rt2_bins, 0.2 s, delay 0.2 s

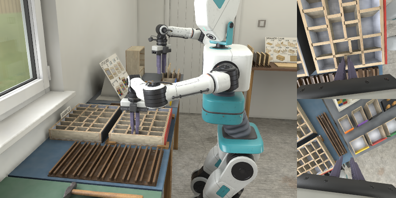R 400 -380 239, 0 0 -100, -58 -82 0, 30. L 455 137 50, 0 0 -100, -100 -2 0, 9. Base. Camera 151 1437 666, 17 -93 -32, -98 -18 0

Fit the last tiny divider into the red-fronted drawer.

0 128 128 128 128 128 128 196 128 128 128 128 128 128 195 128 128 128
